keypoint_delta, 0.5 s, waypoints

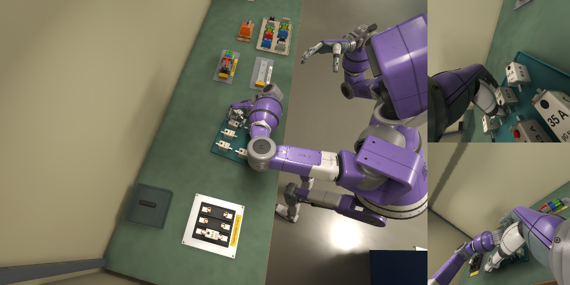R 424 619 634, -47 21 -86, -88 1 48, 96, tips 15 -12 123, 21 106 124, 4 106 125, -13 107 122. L 124 894 536, -26 84 -47, 87 0 -49, 30, tips 15 -16 124, 15 -77 125, 6 -44 74, -10 -40 66. Base. Camera 941, 3 90 43, 100 -3 0

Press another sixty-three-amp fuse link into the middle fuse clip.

R500500500 L500483498478500512522500487t507442471i511558466m500500494r500500495
